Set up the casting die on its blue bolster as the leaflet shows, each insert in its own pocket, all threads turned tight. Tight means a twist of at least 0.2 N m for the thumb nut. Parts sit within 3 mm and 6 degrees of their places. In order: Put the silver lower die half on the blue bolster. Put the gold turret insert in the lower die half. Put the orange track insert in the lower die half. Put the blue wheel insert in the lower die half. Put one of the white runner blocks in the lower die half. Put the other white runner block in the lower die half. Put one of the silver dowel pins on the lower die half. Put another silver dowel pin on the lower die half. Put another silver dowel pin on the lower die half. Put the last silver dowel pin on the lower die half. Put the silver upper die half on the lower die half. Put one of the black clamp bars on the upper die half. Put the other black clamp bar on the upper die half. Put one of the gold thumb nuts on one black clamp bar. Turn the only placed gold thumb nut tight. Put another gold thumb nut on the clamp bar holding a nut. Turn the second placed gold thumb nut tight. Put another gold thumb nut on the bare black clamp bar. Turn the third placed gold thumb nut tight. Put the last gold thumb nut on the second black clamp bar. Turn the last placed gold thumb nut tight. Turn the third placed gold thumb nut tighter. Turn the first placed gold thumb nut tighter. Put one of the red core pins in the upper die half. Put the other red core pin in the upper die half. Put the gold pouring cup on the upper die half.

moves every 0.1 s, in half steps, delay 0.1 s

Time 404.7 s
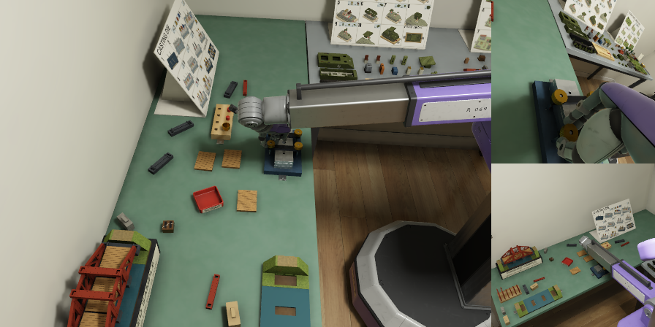C549 R523721472500600500568500573021t518528622i523563623m506565623r492529565l482531556e532666448

R502498499501398502500t497496500i501508499r499502509l500501510
R503498500501398502500t498500500i500501499l500500506
R502496503501398502500r500502505l500501504
R501496504501404502500r500501503l500501502
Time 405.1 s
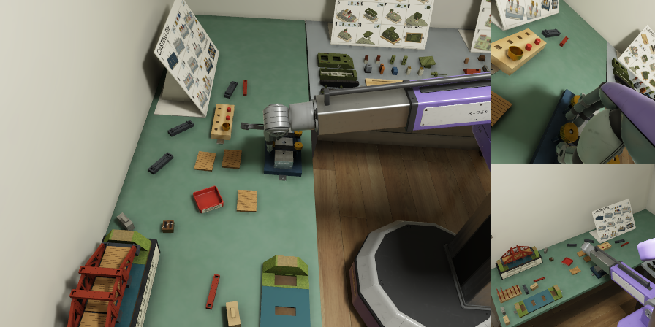C549 R523721472500600499507501600033t515523621i524572622m506570623r491530573l483531564e550666444

R502496503501434502500r500501503l500501502
Rl500501505
Rr500500502
hold
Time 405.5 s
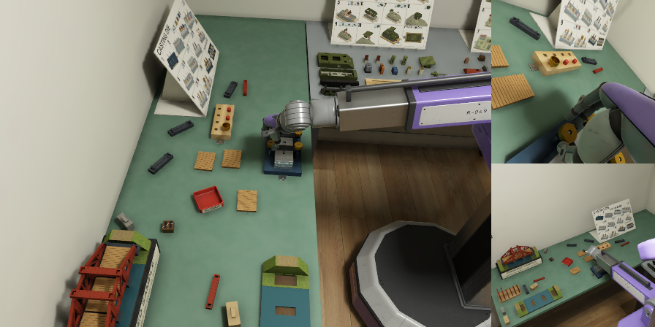C549 R523720473500600500463500593031t515524621i523571623m506570623r491531577l482532567e561665447

hold
Rt500502500i500499500m500497500l500500501
Rt500506500i500495500m500494500
Rt500509500i500492500m500491500
Rt500509500i500490499m500496500
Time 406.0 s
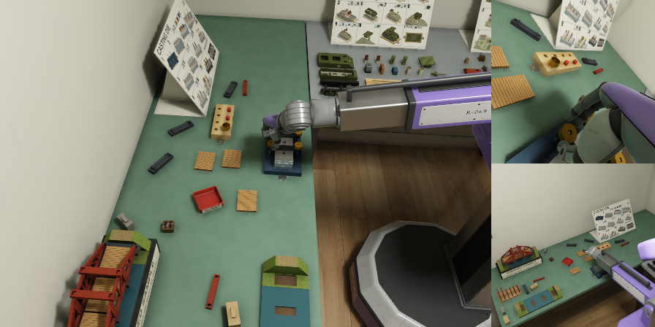C549 R523720473500600500463500593027t515526621i523569623m506567623r492531579l482532570e562665447

Rt500498500i500497500m500495500
Rt500500499m500499500
Rt501515495i499496499m500493497r500499497l500500499
Rt503529489i498489497m500488495r500499496l501499497
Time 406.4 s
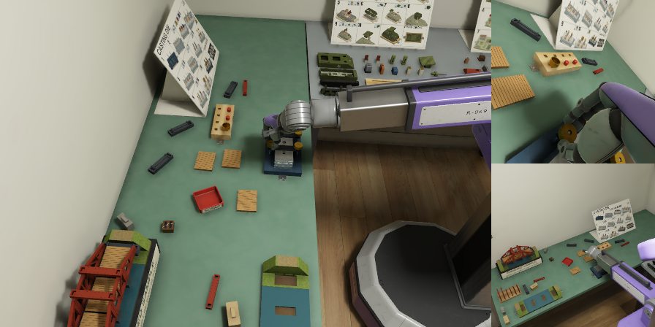C549 R523720473500600500463500593021t515527622i523563623m506562623r492531579l482532570e562665447

Rt503525491i499491497m500490495r500499496l501499496
Rt503525490i499491497m499490495r500499496l502499496
Rt503528488i499489496m499488494r500499496l502499496
Rt504531486i498487496m499486493r500499496l501500496
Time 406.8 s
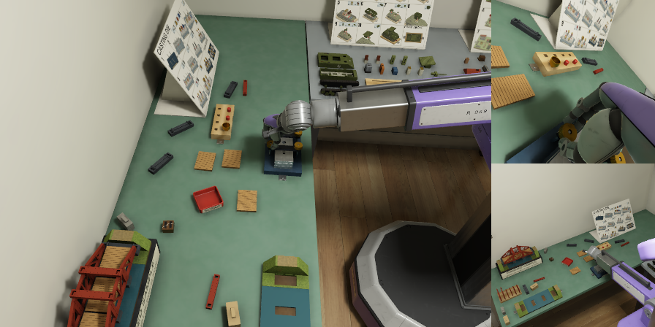C549 R523721472500600500463500593017t515530622i524562622m506561622r492530574l483531565e562665447

R500498503498516501500t504533484i498485496m499485493r500499496l501499496
R500498503498546501500t504535482i497485495m499484492r500499496l500500497
R498500504500572500500r500499496l500500497
R498500504502584499500t507534483i497485495r500499496
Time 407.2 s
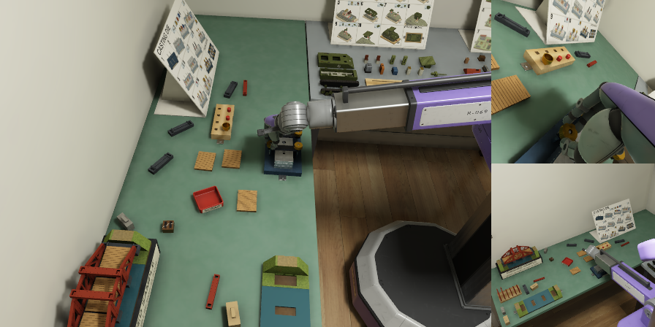C549 R523721472499600499480501598015t512531621i524561622m504560622r492529570l484530561e559665446

R501498504500586500500r500499496l500500498
R502498503500586500500
R501498504499586498500t516533484i497488496r500500497l500501498
R500498503499588498500
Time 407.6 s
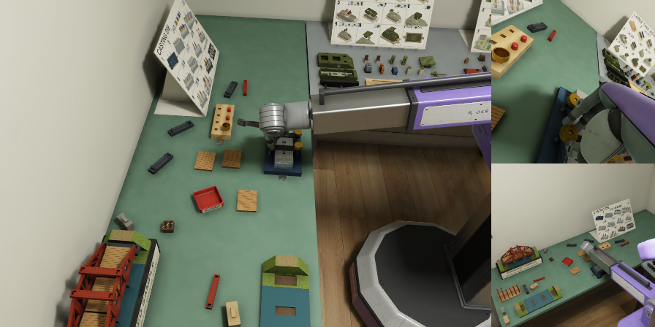C549 R523721472499600500536501593012t505533620i525559622m504560622r492528567l483530558e544666444

R498498504499586498500t519530486m501487494r500500497
R500498503499586498500t522528487r500501498
R500496503499570498500t525526488i497489496m501487494r500501498
R496496505500540500500t515521491i497491497m501489495r500501498
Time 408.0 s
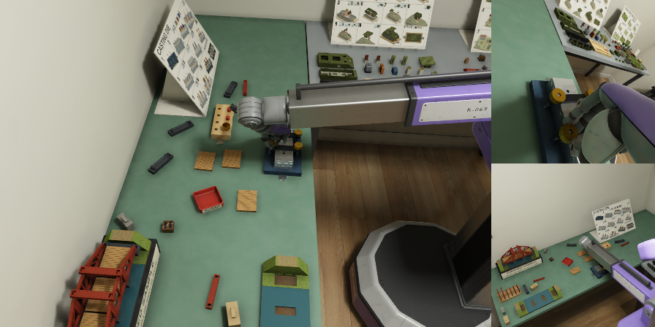C549 R524721472499600500580500559008t502536619i524560622m504559621r492528565l483531556e530666450

Rt514521492i498489497m501488496
Rt514519493i497487497m501490497
Rt514517494i498488497m500490496
Rt514515495i498489497m500491496
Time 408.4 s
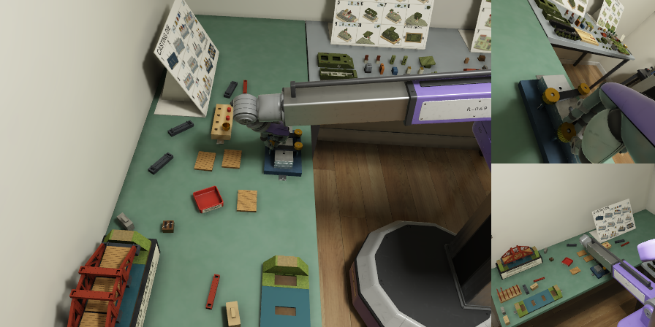C549 R524721472500600500586500551005t502539619i524561623m506557622r492529564l483531556e527667453

Rt512508498i498495499m500497498r499500502l500500502
Rt512495501i500505500m501508500r499501506l500500508
Rt510485503i500511501m501514501r499502512l500500510
Rt511484503i500511500m501515501l499501511
Rt511487502m500512501r500502507
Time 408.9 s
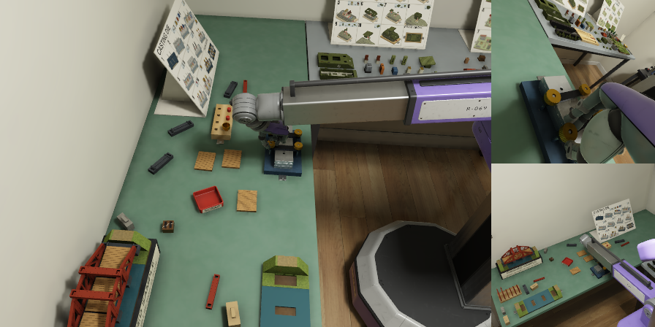C549 R523721473499600500586500551025t509528621i524568624m506567623r491530573l483531564e526666453

Rt507494500i499503499m500504500r500501503l500501505
Rt502499500
R503494500
R503478500m500499500
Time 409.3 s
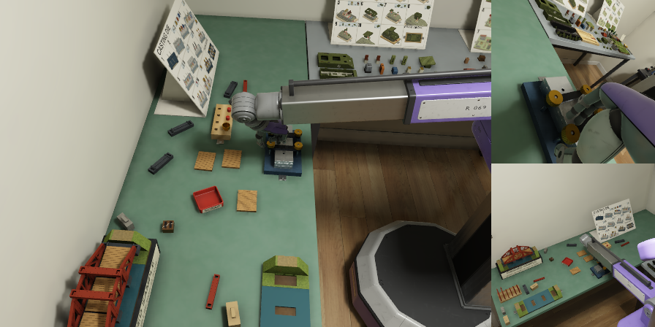C549 R523721473499600500586500550038t516521622i524573623m506574623r491532578l482532570e526666454

R503464500t499501500
R503470500
hold
hold
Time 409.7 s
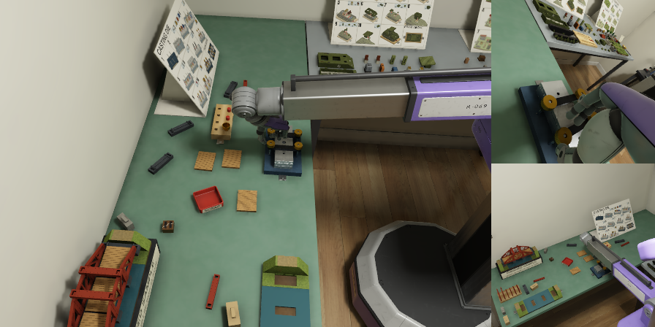C549 R523716473499600500586500550036t515522622i524573623m506573623r491532578l482532570e526662453

hold
Rt500499500i500502500m500499500
Rt500493502i499509501m499492497
Rt500482502i496520499m499480488
Rt500475501i496525497m499468472
Rt500476499i495521495m500475472
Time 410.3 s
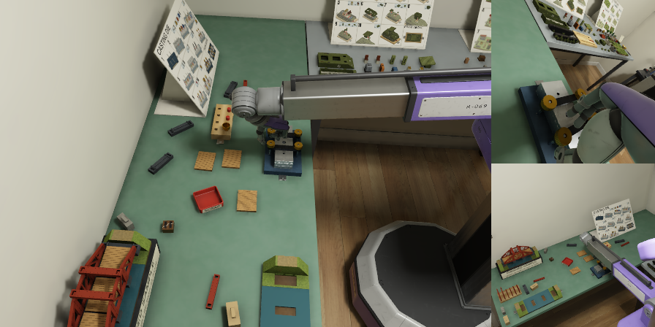C549 R523716473499600500586500550043t515515624i522582624m506565619r491532578l482532570e526662453

Rt500484498i495512496m501484477
hold
Rm501497494
hold
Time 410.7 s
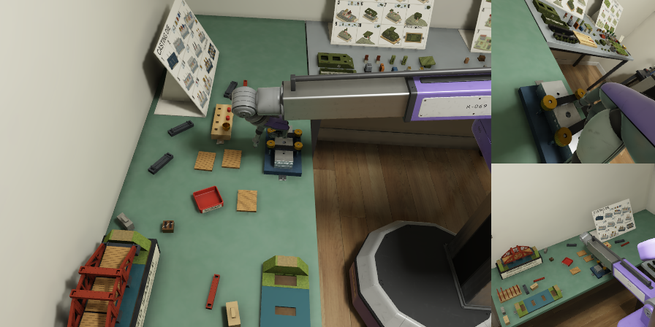C549 R523716473499600500586500550064t515491622i516603619m506538590r491532578l482532570e526662453

R498498507497492500500t500503500i500497501
R489502518496476498500t500507500i500494502
R476506535496454498500t500510500i499491503
R464512549496434495500t500511500i499490503
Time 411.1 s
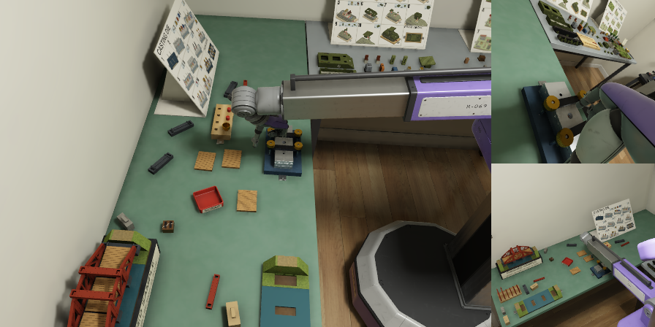C549 R522716474500600499583501556060t515493622i516600619m506537587r491532578l482532570e526662454

R451516561495414494500t500510497i499490498
R440520574495396494500t500511489i500491493
R435522580497386492500t500510487i501491488
R435522580498382491500t501509488i502491486
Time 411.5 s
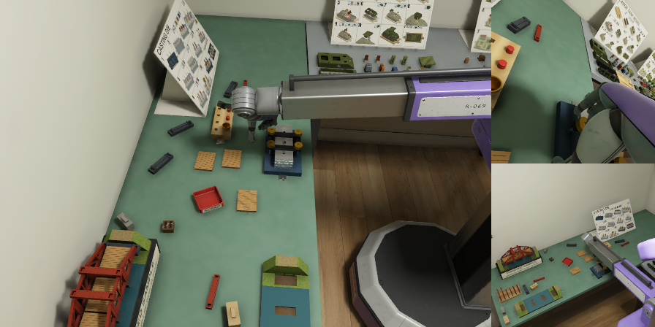C549 R513719485506600496542501591040t515507619i514588619m506537587r491532578l482532570e526665458

R435522580501382492500t501509492i502490490
R433522582504380492500t501509495i501490495
R437522576506388495500t501510496i501490498
R444520569508396497500t501506498i501494499
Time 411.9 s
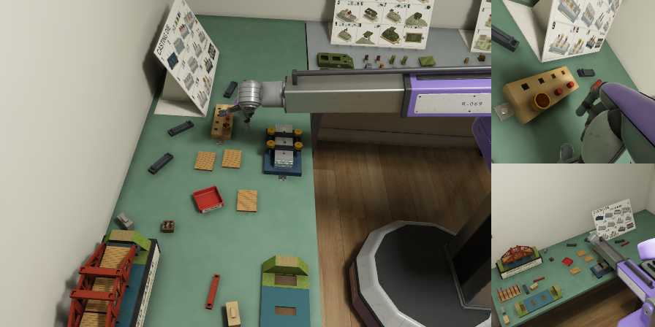C549 R500724501515599503465502594022t516519606i517576606m506537587r491532578l482532570e530669470

R456518558506412498500i501495500
R467516547506432501500t500503500i500497500
R478512531504456502500t500503500i500498500
R489504516502478503500t500499500
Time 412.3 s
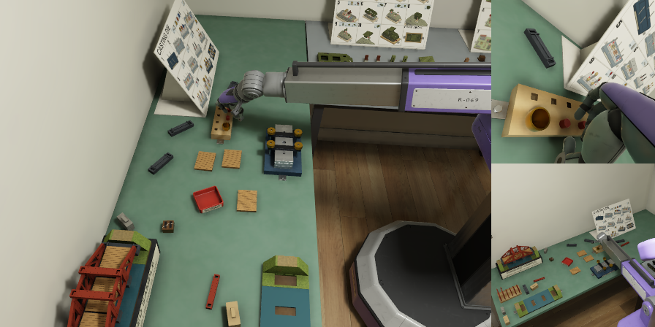C549 R490728513512598516418501557012t517525604i518568605m506537587r491532578l482532570e533673485

R498498504t501502499i501495498m500499498r500499498l500500499
Rt501500500i500499500m500499500r500499500l500500501
Rt500501499i500498499
R502500499t500501500i500502501m500500501
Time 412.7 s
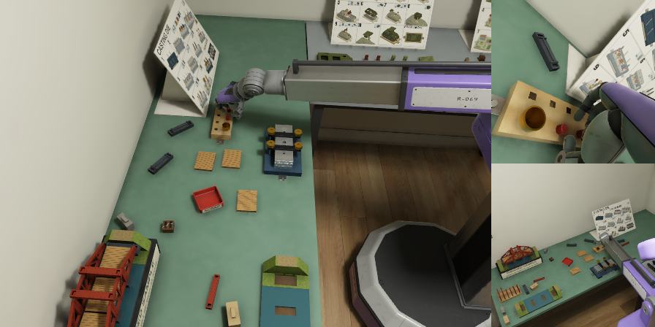C549 R488729515510598518413500549008t518527604i518565604m507536586r491531578l482532569e533674488

R502514499
R503526498r500500499
R503526498499502498500
R502520499
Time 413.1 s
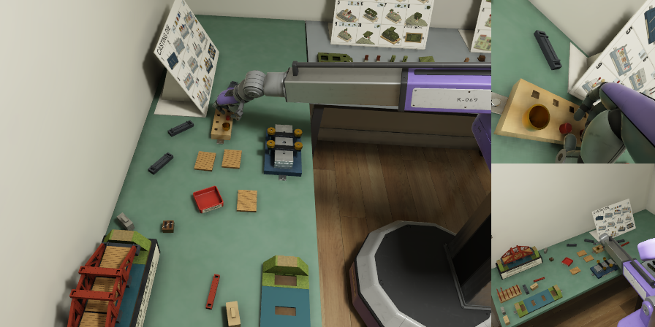C549 R488732515510598518413500549008t518528604i518567605m507536587r491531579l482532570e533676488

R502508499500500500500
R503502500
hold
Ri499501500
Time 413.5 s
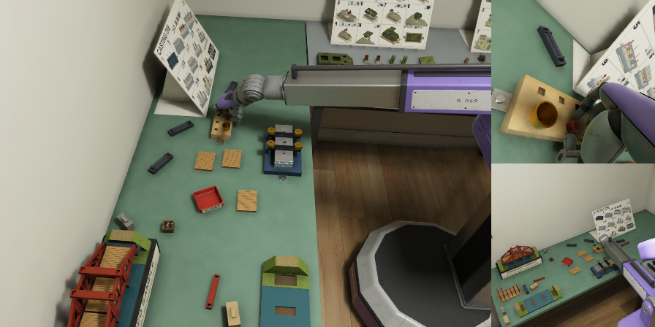C549 R489734515510598518413500549008t518528604i518567605m507536587r491531578l482532570e533679488

hold
Rt500503500i500497500
Rt500505500
Ri500496500
Ri501496500
Ri501496500
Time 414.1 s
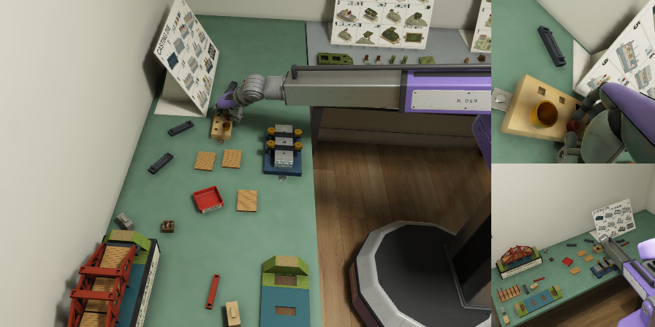C549 R489734515510598518413500549004t518531604i518565604m507536587r491531578l482532570e533679488

Rt500501500i501496500
Rt500502500i500496500
Rt500503500i500499500
Rt500501500
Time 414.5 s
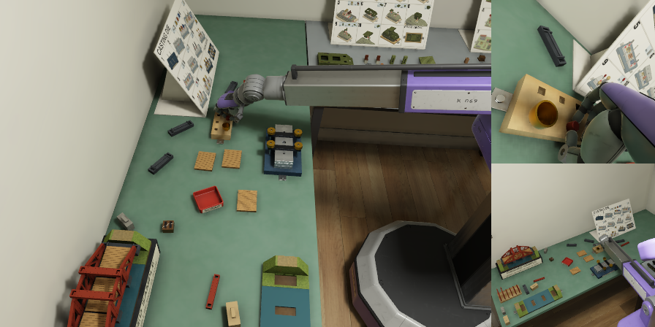C549 R488734515510598518413500549000t518534604i519561604m507536587r491531578l482532570e533679488

Rt500501499i500498499m500500498r500500498l501500499
R502496499i500497499m500498496r500499496l501500497
R502490499t500502499i500496499m500498496l502499496
R503484500i501496499m500498496r500499496l501499496
